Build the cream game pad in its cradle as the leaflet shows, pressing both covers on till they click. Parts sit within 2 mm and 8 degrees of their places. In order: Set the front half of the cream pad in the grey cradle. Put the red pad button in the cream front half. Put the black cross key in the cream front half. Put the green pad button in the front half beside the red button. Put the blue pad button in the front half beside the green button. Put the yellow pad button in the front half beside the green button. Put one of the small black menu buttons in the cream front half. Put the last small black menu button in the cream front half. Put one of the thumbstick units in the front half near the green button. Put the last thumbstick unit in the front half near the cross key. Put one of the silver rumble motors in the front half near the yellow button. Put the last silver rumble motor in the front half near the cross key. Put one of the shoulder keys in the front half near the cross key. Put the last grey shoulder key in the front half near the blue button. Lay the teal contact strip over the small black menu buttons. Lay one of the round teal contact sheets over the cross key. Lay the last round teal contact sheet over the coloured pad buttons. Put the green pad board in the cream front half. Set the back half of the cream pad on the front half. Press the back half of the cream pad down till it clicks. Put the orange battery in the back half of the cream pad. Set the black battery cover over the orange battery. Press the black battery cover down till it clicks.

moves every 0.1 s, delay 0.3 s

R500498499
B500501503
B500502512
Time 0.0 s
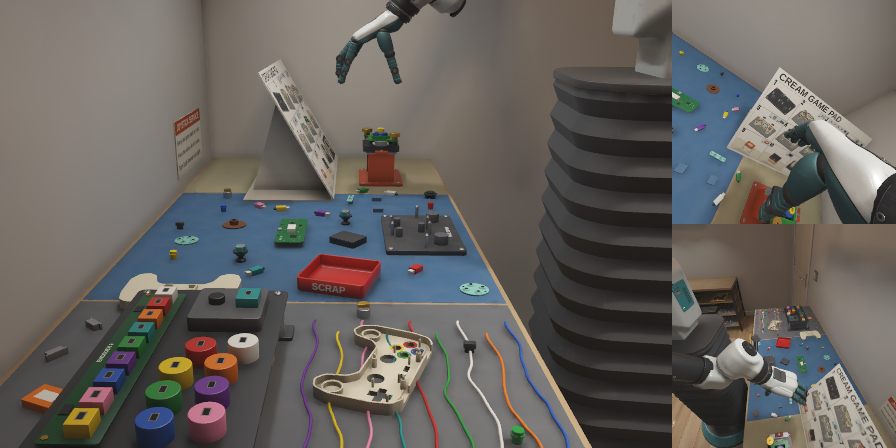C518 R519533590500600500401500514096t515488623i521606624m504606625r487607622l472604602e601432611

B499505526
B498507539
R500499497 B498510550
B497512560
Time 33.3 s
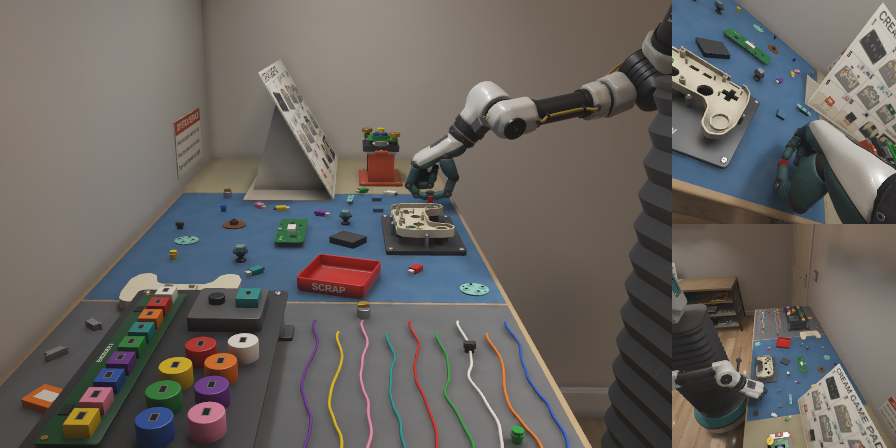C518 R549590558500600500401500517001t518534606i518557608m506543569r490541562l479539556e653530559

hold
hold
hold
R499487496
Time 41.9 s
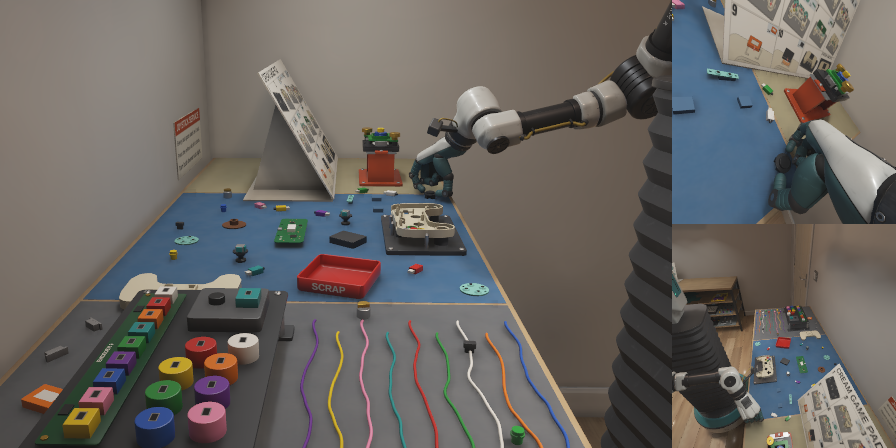C518 R553594579500600500440500580020t517522607i517572608m506543574r490540566l479539559e648533555

hold
Ri500495500
Ri501495500
Ri501495500
Rt500498499i500499499
Rt500501499i500498499m500500497r500500498l500500499
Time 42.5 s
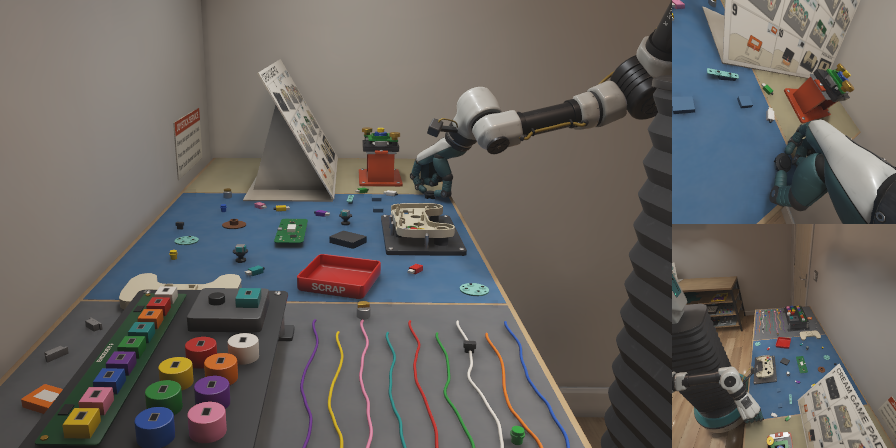C518 R553594579500600500440500580014t517527607i517567608m506543574r490540566l479539559e648533555

Ri500499499r500500497l500500497
Rt501503499i501497499m500500497
Rm500500497r500500497
R500497499i500496499m500500497r500500497l501501498
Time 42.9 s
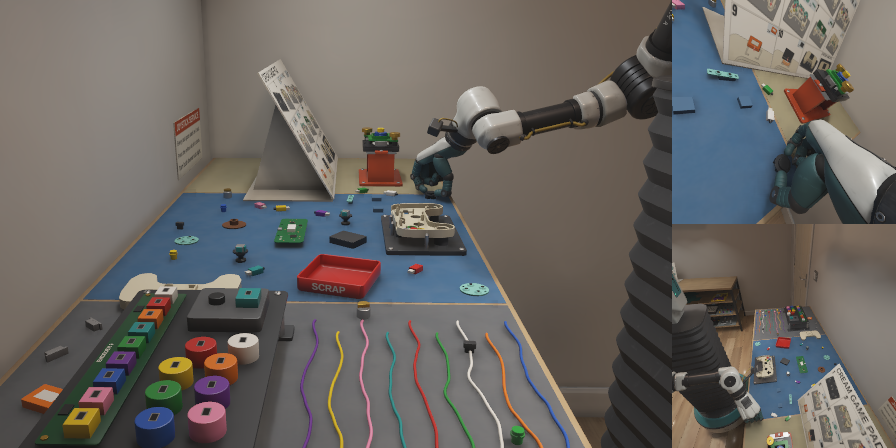C518 R553594579500600500440500580013t517526606i518565607m506543574r490540565l479539559e648533555

R500495499t500502499i500496499m500500497l501501498
R499492499m500500497r500501498
R499489499
R500487499t499501499l500500499
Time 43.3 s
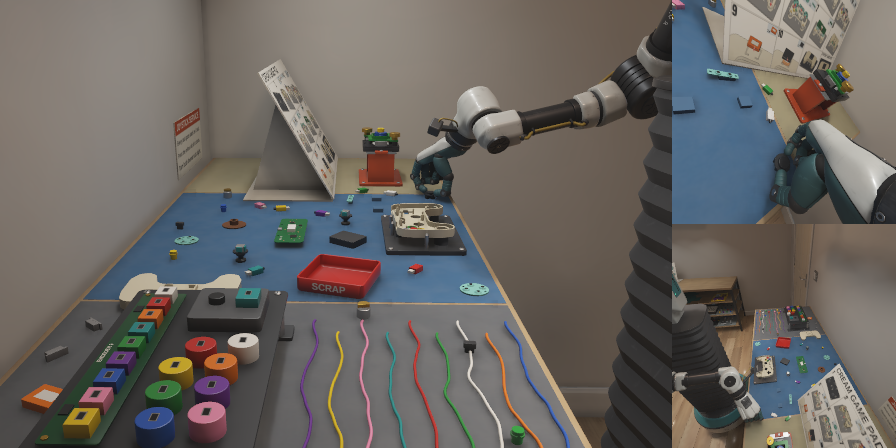C518 R553594579500600500440500580012t518527606i518565608m506544570r490540562l479540556e648533555

R500488499i501497499
R500490499m500500501
R500493499l500500501
hold
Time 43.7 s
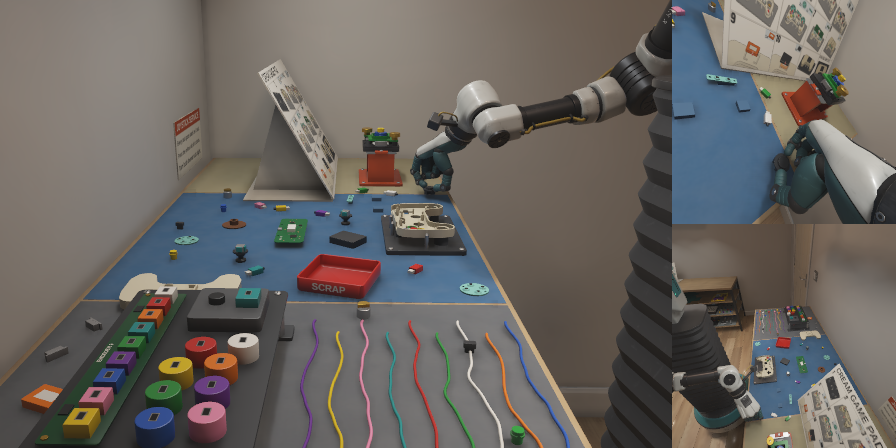C518 R552591579500600500440500580012t518527607i517565608m506544567r490541560l479540554e648531557

hold
hold
R499487497
R497477493500499500500
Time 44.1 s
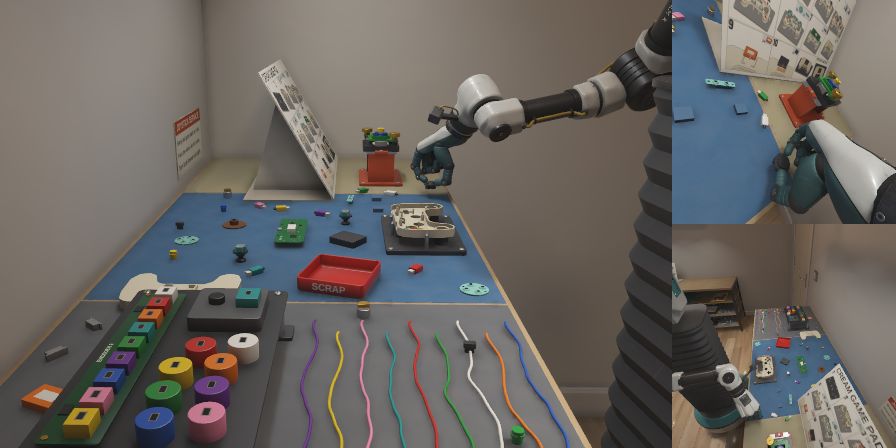C518 R553588579500600500440500580012t517527606i518565608m506544568r490541560l478540554e649530559

R492471480500493501500
R488474467500485500500
R484482456500477500500i500496498r500500501
R482490452500472500500
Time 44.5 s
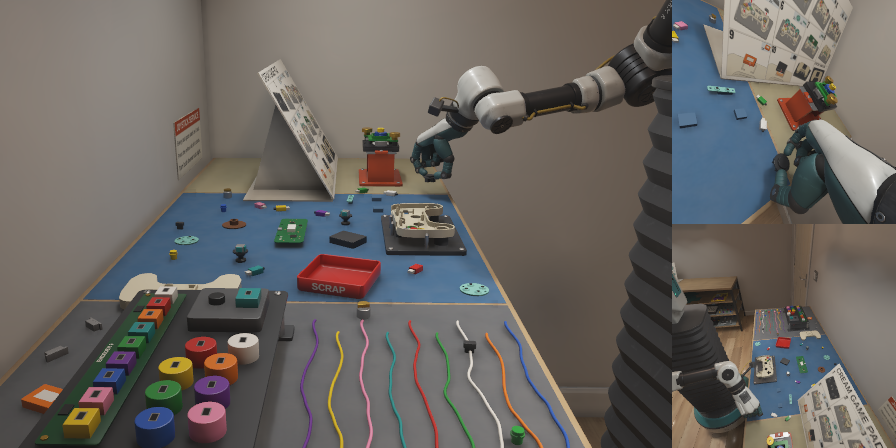C518 R552583577500600500439500579012t517527606i518565608m506544568r490541560l478540555e649528561

R482496452500469500500
R482498453500468500500
R482499454500467501500
R482499453500467501500
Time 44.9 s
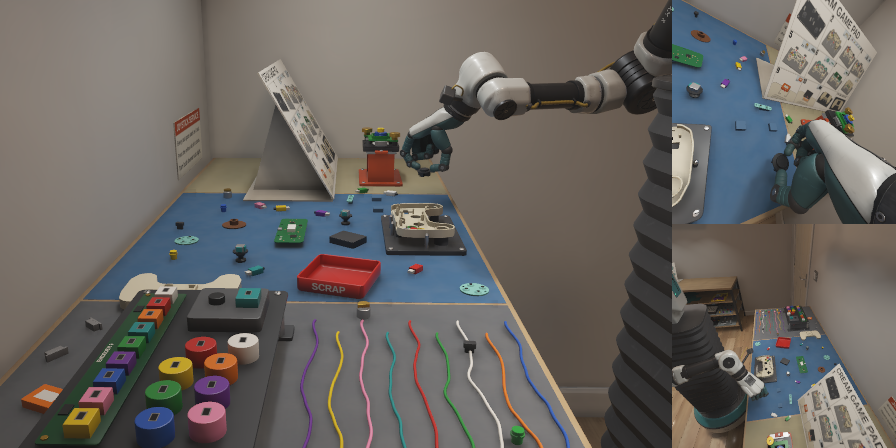C518 R546577561500600500418500557012t517527606i518564608m506544568r490541561l478540555e647531558

R483501453500470500500
R484503455500474500500
R486507462500481500500t500502499
R489510471500488501500
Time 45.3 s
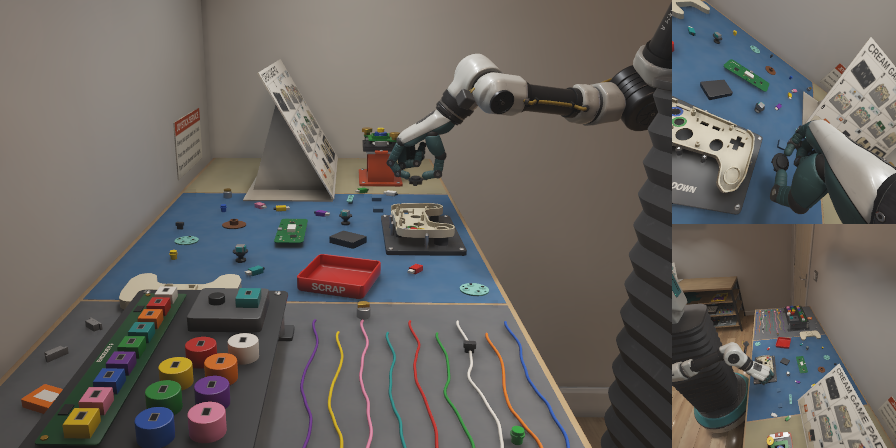C518 R539577544499600500401499517012t517527606i518564608m506544568r490541561l478540555e644538549

R494511483500495500500
R498510492t500501499i501496499
R500506498
hold
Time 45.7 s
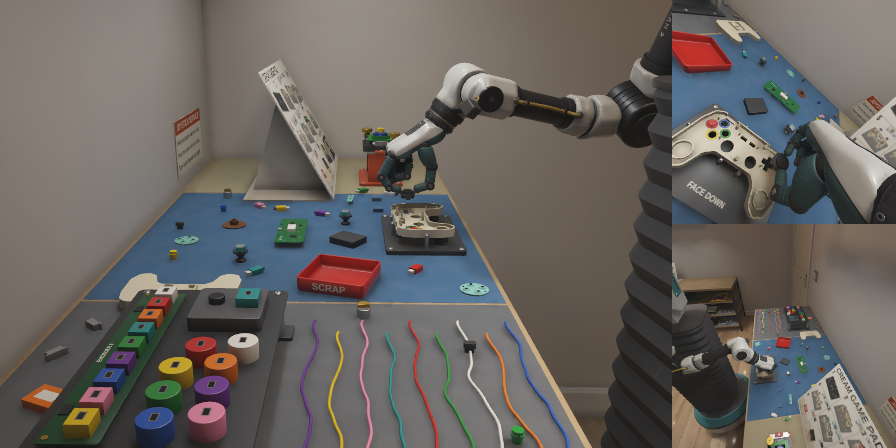C518 R534581530499600500400499494012t517527607i518565608m506544568r490541561l478540555e638543536

hold
hold
R501504501495499500500
R501508502492499500500
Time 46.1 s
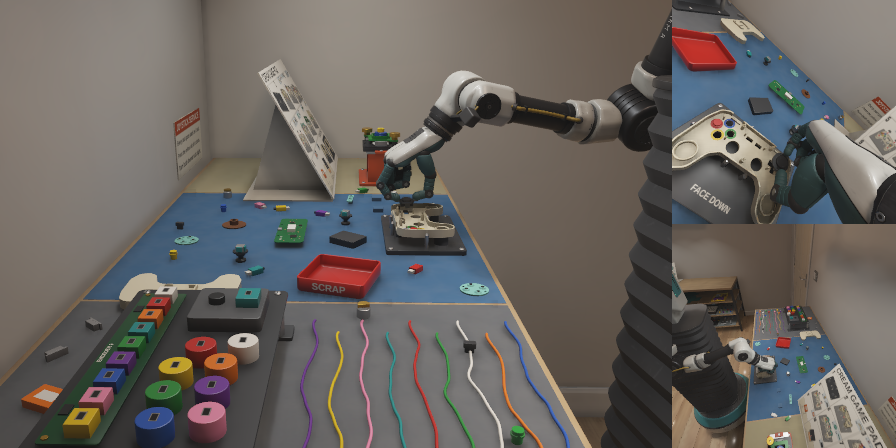C518 R533583529499600500400499493012t517527607i518564608m506544568r490541561l478540555e637545533

R501508503493499499500
R500503500
hold
hold
hold
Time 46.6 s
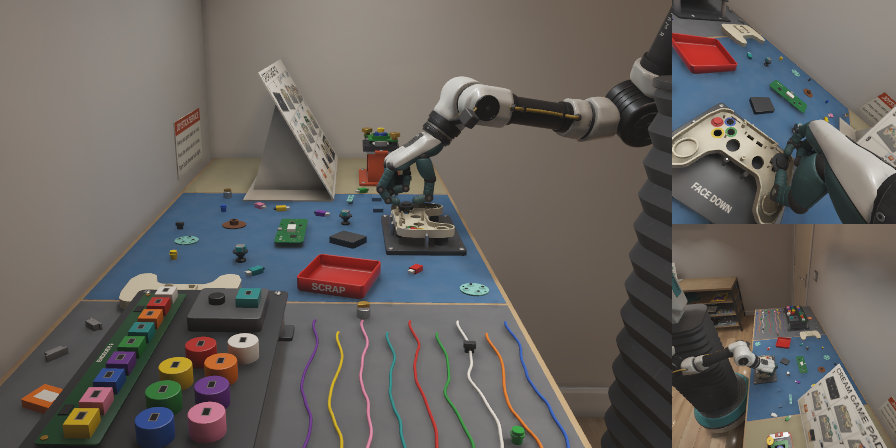C518 R534586530500600493400499492012t517527607i518564608m506544568r490541561l478540555e638543537

hold
hold
R500500500
R500502499500501500500
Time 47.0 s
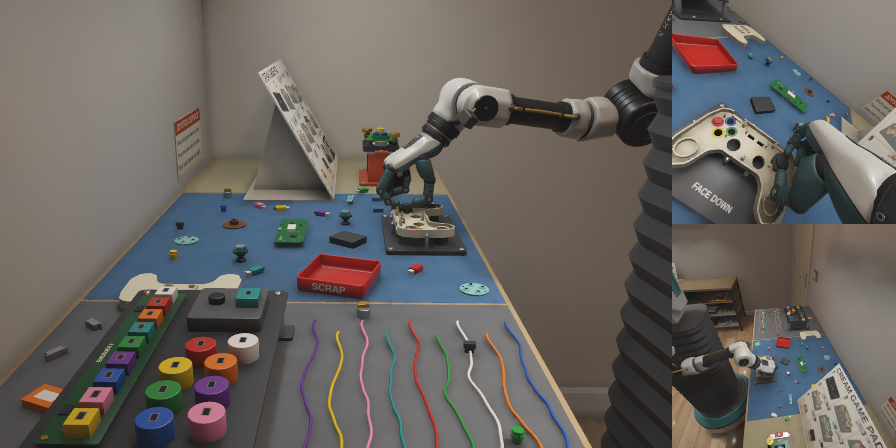C518 R533586530500600492400500492012t517527607i518564608m506544568r490541561l478540555e637543537

R500502499
R500501498
hold
hold
hold
